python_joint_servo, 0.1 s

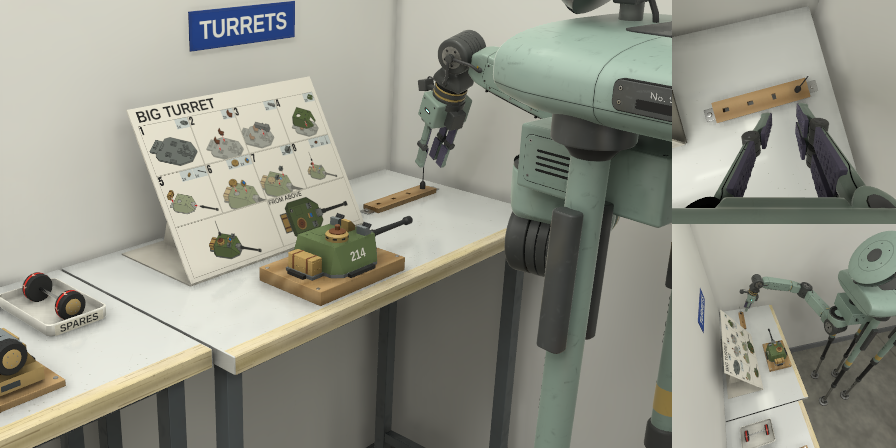R joints 76 96 -73 87 -96 87 20, 778 -331 102, 38 -12 -92, -17 -98 6, 31. Torso joints 591. Base. Camera -461 989 612, 71 -61 -34, -65 -76 2
arm.servo_j([1.331, 1.668, -1.266, 1.515, -1.683, 1.520, 0.348])
arm.gripper.move(0.031)
torso.move(0.591)
base.move(0.000, 0.000, 0.000)

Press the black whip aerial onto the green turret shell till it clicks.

arm.servo_j([1.232, 1.663, -1.289, 1.264, -1.652, 1.517, 0.196])
